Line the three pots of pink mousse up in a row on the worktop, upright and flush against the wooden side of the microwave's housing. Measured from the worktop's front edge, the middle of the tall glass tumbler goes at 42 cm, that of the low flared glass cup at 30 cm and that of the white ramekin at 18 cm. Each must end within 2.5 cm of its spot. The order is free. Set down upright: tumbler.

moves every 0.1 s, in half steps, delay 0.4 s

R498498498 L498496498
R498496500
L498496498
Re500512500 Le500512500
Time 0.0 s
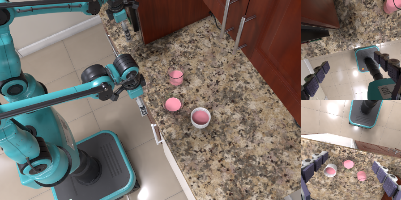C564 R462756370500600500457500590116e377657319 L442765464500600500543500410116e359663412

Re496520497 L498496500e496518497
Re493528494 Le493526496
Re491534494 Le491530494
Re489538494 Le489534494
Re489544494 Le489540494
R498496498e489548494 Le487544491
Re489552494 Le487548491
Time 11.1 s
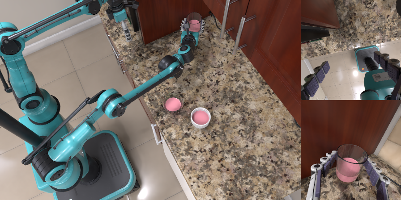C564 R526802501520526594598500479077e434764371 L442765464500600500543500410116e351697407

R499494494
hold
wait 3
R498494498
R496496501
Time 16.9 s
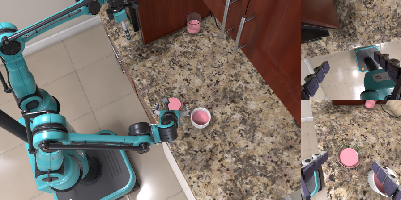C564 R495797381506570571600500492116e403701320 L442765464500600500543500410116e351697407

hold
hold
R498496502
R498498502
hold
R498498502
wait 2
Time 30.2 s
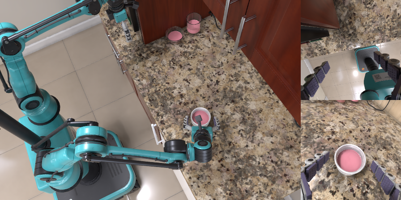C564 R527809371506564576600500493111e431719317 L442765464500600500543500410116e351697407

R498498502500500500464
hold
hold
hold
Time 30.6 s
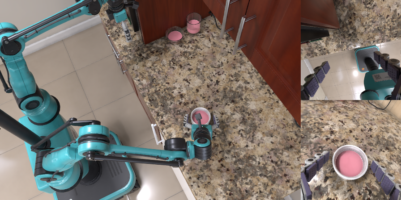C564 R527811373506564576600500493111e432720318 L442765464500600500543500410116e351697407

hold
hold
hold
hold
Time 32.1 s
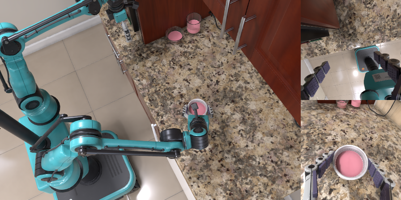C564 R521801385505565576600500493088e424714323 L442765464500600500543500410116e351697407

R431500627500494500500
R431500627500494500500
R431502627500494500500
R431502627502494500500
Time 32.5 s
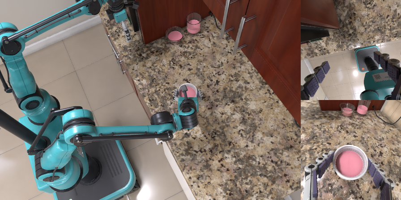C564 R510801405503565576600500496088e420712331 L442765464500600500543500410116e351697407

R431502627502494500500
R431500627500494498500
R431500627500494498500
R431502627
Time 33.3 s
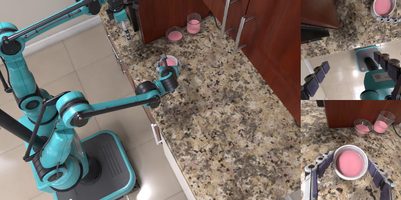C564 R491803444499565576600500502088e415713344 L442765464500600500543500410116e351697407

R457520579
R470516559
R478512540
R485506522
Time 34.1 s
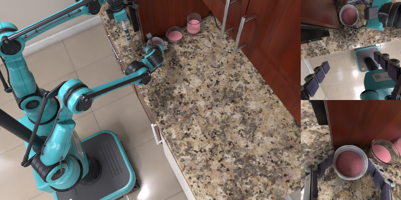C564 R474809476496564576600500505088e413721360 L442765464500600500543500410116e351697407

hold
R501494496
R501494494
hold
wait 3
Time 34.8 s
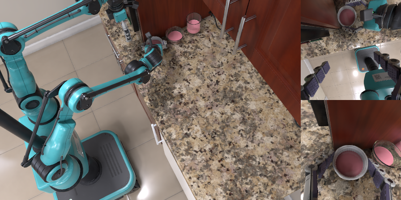C564 R474810477497564576600500505088e413721360 L442765464500600500543500410116e351697407

R498496500
R498498502
R497500504
R497500505
R495498505
R495496505
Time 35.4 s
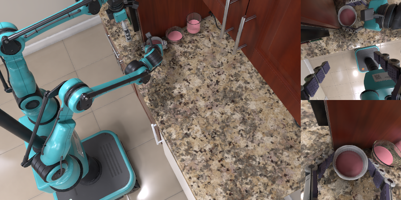C564 R474810477497564576600500505088e413721360 L442765464500600500543500410116e351697407

R495496503
R495494503
R499494496
hold
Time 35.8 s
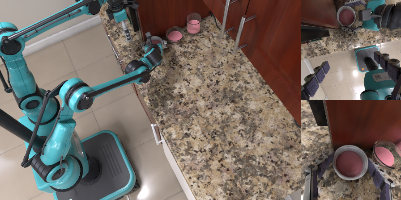C564 R474810478497564576600500505088e413722361 L442765464500600500543500410116e351697407

hold
hold
hold
R498496498
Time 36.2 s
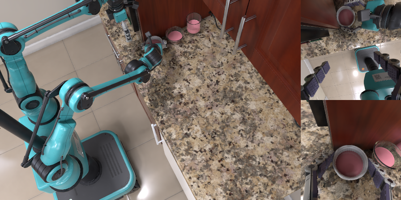C564 R474810478497564576600500505088e413722361 L442765464500600500543500410116e351697407

hold
R498500498
R498502498500500500511
R498502498
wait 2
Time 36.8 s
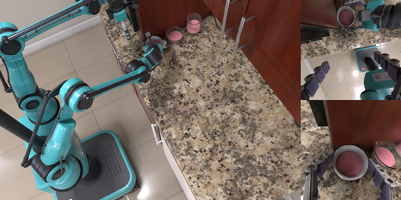C564 R474810478497564576600500505088e413722361 L442765464500600500543500410116e351697407

hold
hold
hold
hold
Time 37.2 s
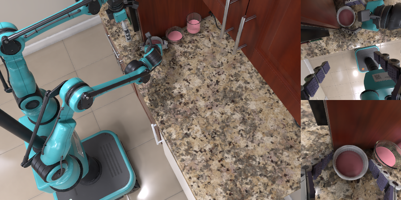C564 R474811478497564576600500505099e413722362 L442765464500600500543500410116e351697407

R500486488
R500474478
R502456460
R503440445
R508422430
R514408421500500500517
R519400416
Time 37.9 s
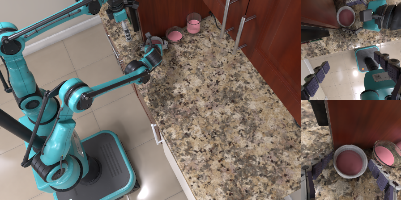C564 R474809476497565576600500505099e413721361 L442765464500600500543500410116e351697407

R523398415
R526406424
R523418435
R520436451
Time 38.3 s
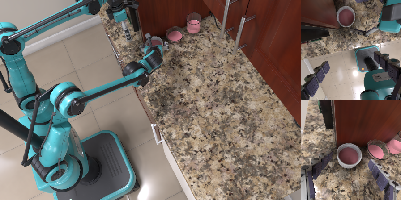C564 R476796464497565576600500505100e408712350 L442765464500600500543500410116e351697407

R513452466
R508470479
hold
hold
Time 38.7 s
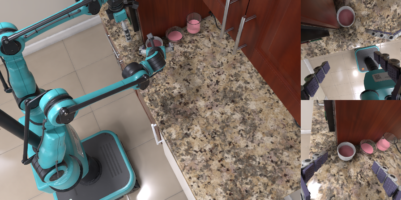C564 R480782453496565576600500505116e404706342 L442765464500600500543500410116e351697407

hold
hold
hold
hold
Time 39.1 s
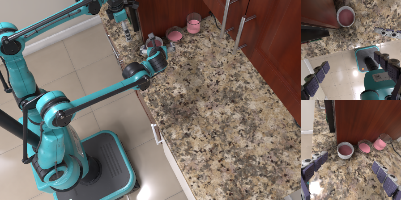C564 R481779451496565576600500505116e403705341 L442765464500600500543500410116e351697407

hold
hold
hold
hold
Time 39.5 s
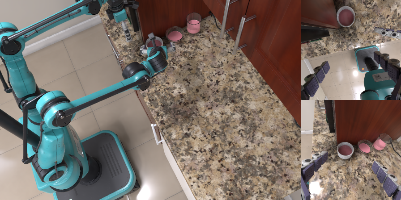C564 R481779451496565576600500505116e403705341 L442765464500600500543500410116e351697407

hold
hold
hold
hold
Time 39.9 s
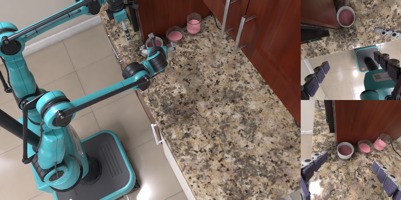C564 R481779451496565576600500505116e403705341 L442765464500600500543500410116e351697407

done
